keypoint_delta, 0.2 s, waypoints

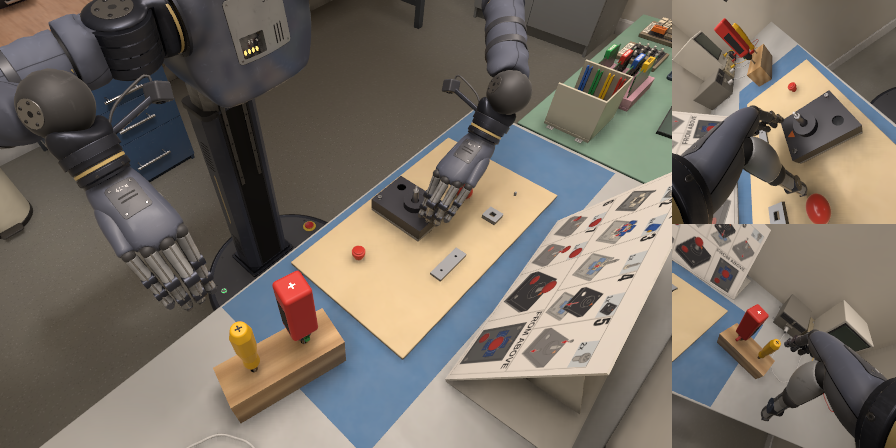R -221 473 342, 0 100 0, 70 0 -71, 96, tips 15 -12 123, 21 106 124, 4 106 125, -13 107 122, -28 104 102. L 177 665 616, -7 100 0, 69 5 72, 96, tips 15 12 123, 21 -106 124, 4 -106 125, -12 -104 122, -27 -100 105. Base. Camera 1585, -4 77 64, 100 5 0

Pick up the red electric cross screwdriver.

R500500500 L494497497498500493507501503t500487501i500508501m500509500r500507500l500508504 B500500500
